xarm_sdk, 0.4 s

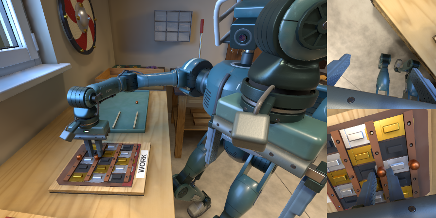R 552 -173 59, -1 0 -100, 80 -60 -1, 20. L 415 243 250, 0 0 -100, 0 -100 0, 110. Base. Camera 613 307 455, -52 -72 -46, -82 58 2
right.set_servo_cartesian([551.8, -172.7, 58.9, -179.4, 0.2, 53.4])
right.set_gripper_position(155)
left.set_servo_cartesian([414.7, 242.9, 250.4, 179.9, 0.0, 0.0])
left.set_gripper_position(850)
base.move(0.0, 0.0, 0.0)

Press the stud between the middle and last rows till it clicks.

right.set_servo_cartesian([551.9, -172.5, 54.4, -179.5, 0.1, 53.4])
right.set_gripper_position(178)
left.set_servo_cartesian([414.7, 242.9, 250.3, 179.9, 0.0, 0.1])
base.move(-0.2, -0.2, 0.0)
